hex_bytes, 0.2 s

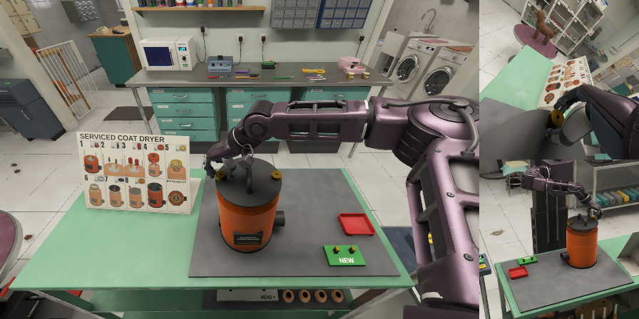R -50 371 356, 1 100 0, -94 1 34, 35, tips 13 15 104, 20 63 105, 5 63 105, -8 34 52, -18 33 46. Base. Camera 653, 0 66 75, 100 0 0

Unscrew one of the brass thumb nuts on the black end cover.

80580580F7FF80DC2593B808813800800800800800800800800800800800800800800800800
